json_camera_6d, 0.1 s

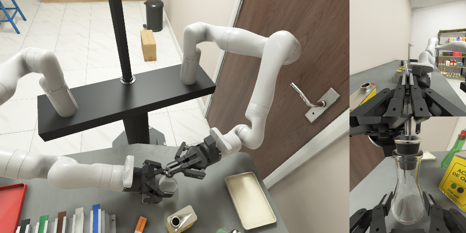R -25 223 646, 89 23 39, 6 79 -61, 62. L -1 148 561, -86 25 -45, -48 -71 51, 5. Camera 680, 7 -62 -78
{"right": {"position": [-0.025, 0.223, 0.646], "rotation": [0.450, -0.572, -0.686, 0.064, 0.787, -0.614], "gripper": 0.062}, "left": {"position": [-0.001, 0.148, 0.561], "rotation": [0.194, -0.656, -0.729, -0.478, -0.712, 0.514], "gripper": 0.005}}

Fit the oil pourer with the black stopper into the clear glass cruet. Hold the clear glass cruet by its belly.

{"right": {"position": [-0.025, 0.223, 0.646], "rotation": [0.450, -0.571, -0.687, 0.063, 0.787, -0.613], "gripper": 0.052}, "left": {"position": [0.001, 0.147, 0.559], "rotation": [0.193, -0.656, -0.729, -0.478, -0.712, 0.514], "gripper": 0.000}}
